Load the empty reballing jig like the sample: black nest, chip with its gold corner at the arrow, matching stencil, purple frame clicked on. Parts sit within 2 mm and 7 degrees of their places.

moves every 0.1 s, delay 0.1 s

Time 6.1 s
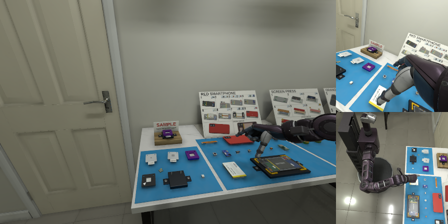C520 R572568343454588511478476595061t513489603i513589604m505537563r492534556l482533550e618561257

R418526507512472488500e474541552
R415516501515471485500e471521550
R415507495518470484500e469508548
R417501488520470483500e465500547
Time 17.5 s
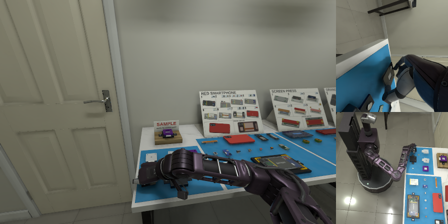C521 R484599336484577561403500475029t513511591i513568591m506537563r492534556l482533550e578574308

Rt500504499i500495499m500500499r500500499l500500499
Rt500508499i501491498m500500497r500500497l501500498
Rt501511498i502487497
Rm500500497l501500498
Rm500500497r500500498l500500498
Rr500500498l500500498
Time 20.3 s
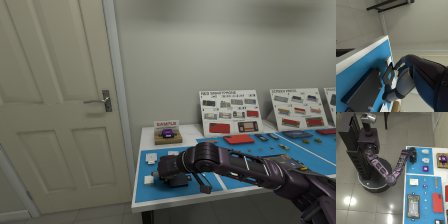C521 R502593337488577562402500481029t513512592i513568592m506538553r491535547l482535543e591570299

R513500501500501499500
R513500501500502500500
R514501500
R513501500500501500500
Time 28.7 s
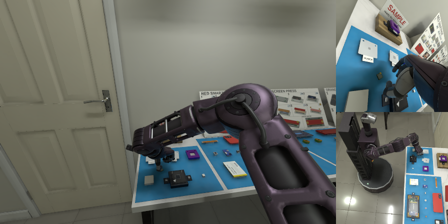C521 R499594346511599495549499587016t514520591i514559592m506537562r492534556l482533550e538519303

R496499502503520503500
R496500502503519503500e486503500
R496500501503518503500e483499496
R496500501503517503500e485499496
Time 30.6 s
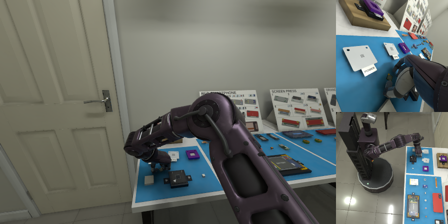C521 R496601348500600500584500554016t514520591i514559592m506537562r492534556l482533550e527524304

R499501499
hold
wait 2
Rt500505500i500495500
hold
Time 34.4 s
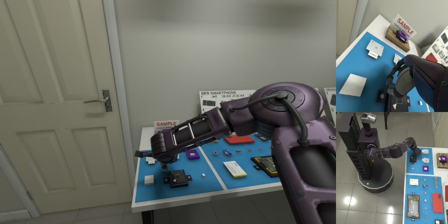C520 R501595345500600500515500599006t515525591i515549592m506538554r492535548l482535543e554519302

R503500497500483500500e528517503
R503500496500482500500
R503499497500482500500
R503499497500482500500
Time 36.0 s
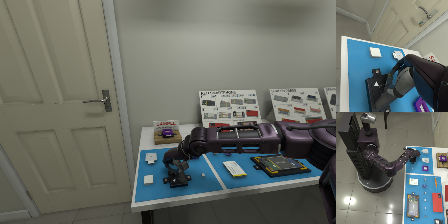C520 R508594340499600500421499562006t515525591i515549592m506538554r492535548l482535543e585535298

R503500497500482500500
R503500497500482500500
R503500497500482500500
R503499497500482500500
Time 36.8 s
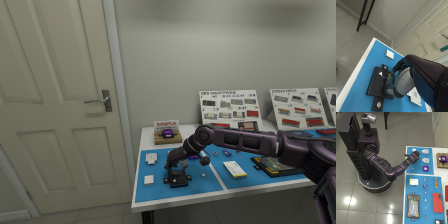C521 R511595338499600500401499514006t515525591i515549592m506538554r492535548l482535543e588546299

R502500498500482499500
R502502498500485500500
R501505497500490500500
R501504498
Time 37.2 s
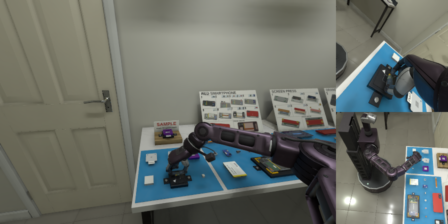C521 R512596337499600500400499490006t515525591i515549592m506538554r492535548l482535543e587549301

Rt499505498i501494497
R500500499
hold
R499500499500499500500
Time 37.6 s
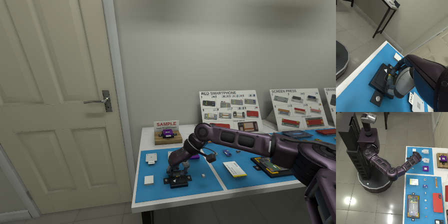C521 R512597337499600500401499489006t514525591i515549592m506538554r492535548l482535543e587550301

hold
hold
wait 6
R499501499500502500500
R499502498500504500500
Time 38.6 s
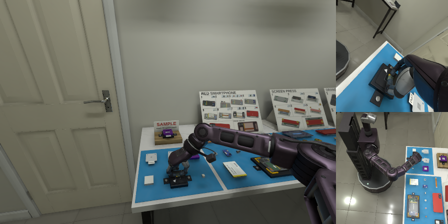C521 R512597337499600500401499488006t514525591i515549592m506538554r492535548l482535543e587550302

R499503498
R499503499
hold
R499501499
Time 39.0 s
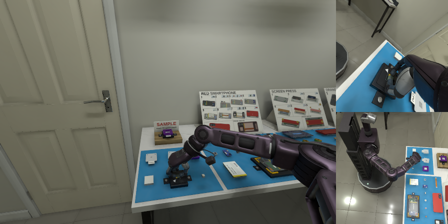C521 R512598337499600500400499491006t514525591i515549592m506538554r492535548l482535543e587550301

hold
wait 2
Rt501503499i501497499
Rt501500500i500499500
Rt500498500i500502500
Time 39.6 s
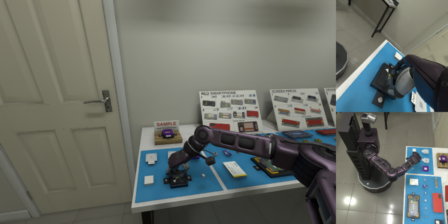C521 R512598337499600500400499491006t514525591i516549592m506538554r492535548l482535543e587550301

Rt499495501i499505500
Rt498490499i498513499m500499502r500500502l500500501
Rt499490500i498515499m500499504l500498502
Rm500500505r500499505l500499502
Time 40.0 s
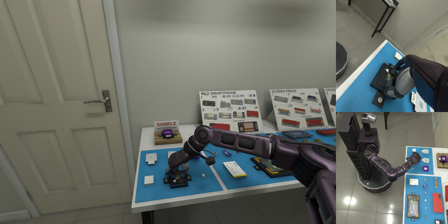C521 R512598337499600500400499491014t513520592i515554592m506537555r492535549l482535544e587550301

Rt500498500i499505500m500500505l501498503
Ri500501500m499500504r500499504
Rl501499502
hold
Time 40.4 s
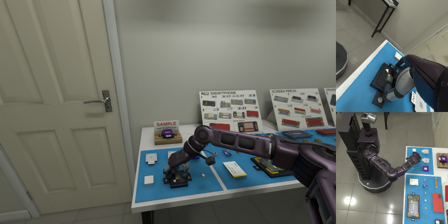C521 R512598337499600500400499491025t513513591i513565592m505537561r492534554l482533547e587550301

Rm500500501r500500501l500500501
R500499499l500500501
R500498499l500500501
R499496499l500500501
R499495499
R499496499
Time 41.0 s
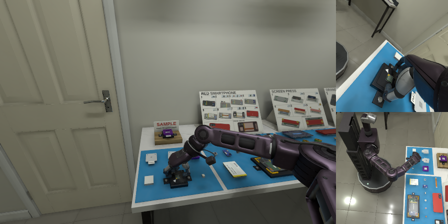C521 R512598337499600500400499491025t513513591i513565592m505537562r492534555l482532549e587550301

Rl500501501
hold
R499499500
hold
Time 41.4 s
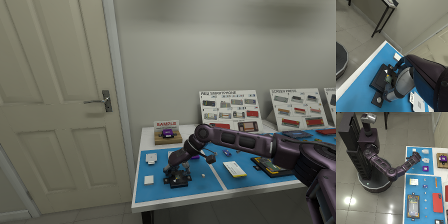C521 R512597337499600500400499491025t513513591i513565592m505537562r492534555l482533550e587550301

hold
hold
R499492501502500499500t500492504i499509505
R499485505504501500500t500491504
R498486513510502500500
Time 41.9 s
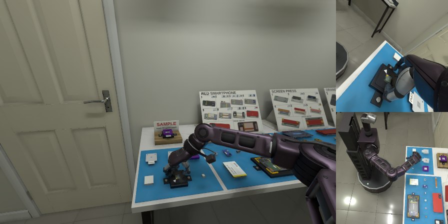C521 R512596337500600501400500491027t513512592i513567593m505537562r492534555l482533550e587549301

R498493520516502500500t500497502e500493498
R498496525519502500500t500499501e500493498
R498497526520503501500e501496498
R498497527521503501500e501499499
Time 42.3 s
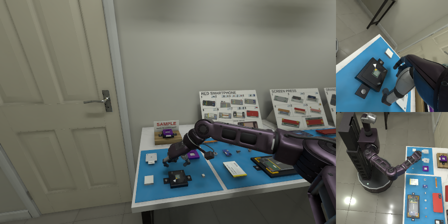C521 R511592346500598520400501494038t513505596i512574597m505537562r492534555l482533550e587546300

R498498526521503500500e501499499
R497499526520503500500e499498500
R497499526520503501500
R498499523518503501500
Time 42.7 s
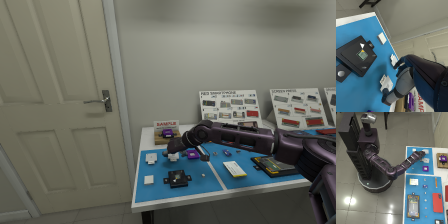C521 R511590358500588547400501499038t513505596i512574597m505537562r492534555l482533550e587545300

R499499519515502500500
R499499511509501500500
hold
hold
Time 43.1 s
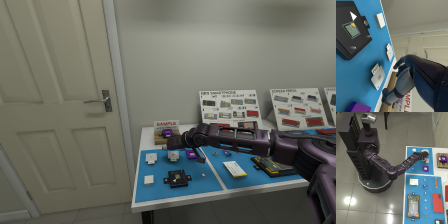C521 R510590367501577564400500501038t513505596i512574597m505537562r492534555l482533550e586546301

R499500499
hold
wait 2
R499506499
R499513499
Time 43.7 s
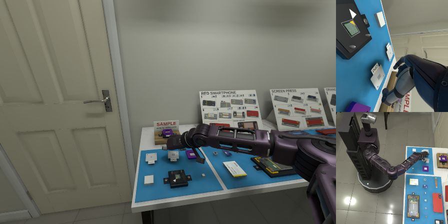C521 R510590367501577564400500502038t513505596i512574597m505537562r492534555l482533550e586546301

R499518499
R500518499
R500515499
R499510499
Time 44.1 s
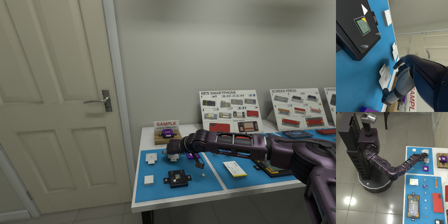C521 R510597367501577564400500502038t513505596i512574597m505537562r492534555l482533550e586549302

hold
R499501499e499497500
hold
hold
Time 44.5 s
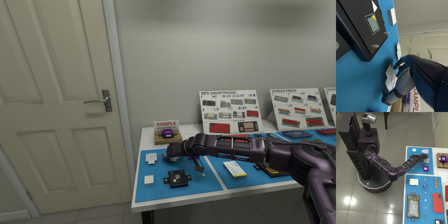C521 R510599367501577564400500502038t513505596i512574597m505537562r492534555l482533550e585550302

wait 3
Rt500505495i500495495
hold
R499499498t500504496i500496496
Rt500505498i500496499
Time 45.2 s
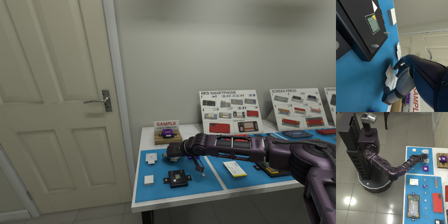C521 R510599367501577564400500502032t513509592i513569593m505537562r492534555l482533550e585549302

Ri500496499
Rt500505500i500497500
Rt500504500i501496499m500500499l500500499
Rt500507499i501492498m500500497r500500498l500500498
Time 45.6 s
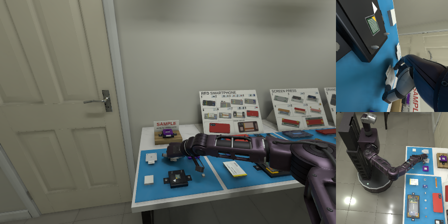C521 R510599367501577564400500502029t513511591i513568592m505537562r492534555l482533550e585549302

Rt501510498i502489497
Rm500500497r500500497l501500498
Rm500500497l501500498
Rr500500498
Rm500500497r499500498l500500498
hold
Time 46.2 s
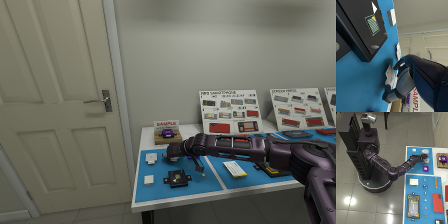C521 R510599367501577564400500502028t513512591i513568592m505537557r492534551l483533546e585549302

Rm500500498r500500498l500500498
Rm500500498r500501498
hold
Rm500501498r500501498l500501499
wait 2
R500497500
R500494500r500501499l500501499
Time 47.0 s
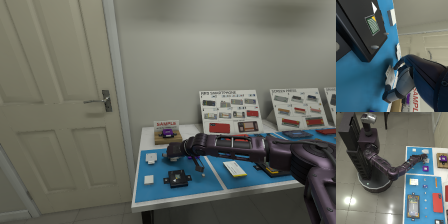C521 R510599367501577564400500502029t513512591i513568592m505538553r492535548l482534544e585549302

R499491499
R499489498500499500500
R500488495500498500500
R500489492501498500500
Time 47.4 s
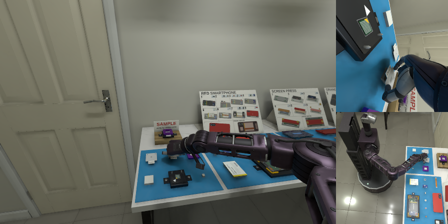C521 R510596366500577564400500501029t513512591i513568592m505538553r492536547l482535543e586548302

R500492488501498500500
R501496486500498500500
R501498484
R501499484500499500500
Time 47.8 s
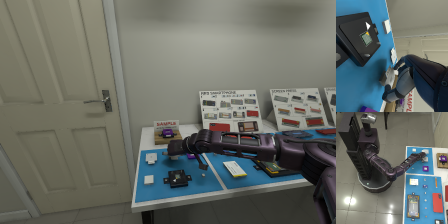C521 R511593362498576565400500498029t513512591i513568592m505538553r492536547l482535543e588547300

R500499484500498500500
R500500485
R501500485500498499500
R501499485
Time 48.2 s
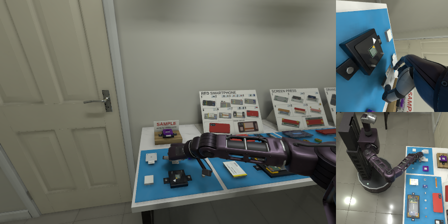C521 R511593355497576565400500496029t513512591i513568592m505538553r492536547l482535543e592547297

R501499484500498500500
R500500484
R500500485500499500500e506498494
R500500485500498500500
